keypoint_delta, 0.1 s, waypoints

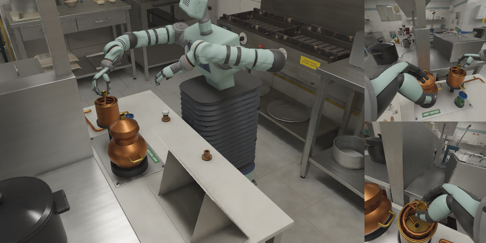R -372 659 1286, 25 83 -50, -89 -1 -46, 19, tips 13 23 105, 18 55 105, 4 54 105. L -95 546 1162, -42 75 51, 77 0 64, 35, tips 12 -16 104, 18 -63 105, 3 -63 105. Base. Camera 927, -2 54 84, 100 3 0

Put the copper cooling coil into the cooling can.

R501520501487501494512501507t502518494i499490497m500494498 L501499501503501502496501496t500500500m500500500 B500500500
